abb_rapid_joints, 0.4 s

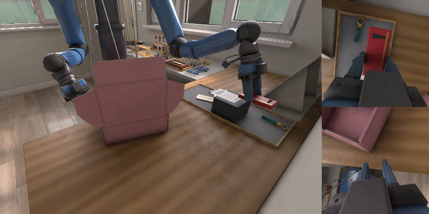R joints 10 -25 124 31 -76 -45, 380 -157 804, 46 42 -78, 57 -81 -10, 34. L joints 24 25 88 2 -93 -4, 609 442 883, 34 12 -93, 33 -94 0, 53. Torso joints 645. Base. Camera 995 -58 1158, -80 28 -53, 33 95 0
T_ROB_R: MoveAbsJ [10.0,-24.9,124.1,30.5,-75.6,-44.7], vmax, fine, tool0;
T_ROB_R: g_MoveTo 34.1;
T_ROB_L: MoveAbsJ [23.8,25.4,88.4,1.7,-92.7,-4.3], vmax, fine, tool0;
T_ROB_L: g_MoveTo 52.9;
Set_torso [645.3];
Set_base [0.0,0.0,0.0];

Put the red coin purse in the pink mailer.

T_ROB_L: MoveAbsJ [18.2,17.5,108.6,0.8,-105.4,-1.3], vmax, fine, tool0;
T_ROB_L: g_MoveTo 48.4;
Set_base [-0.1,0.1,0.0];
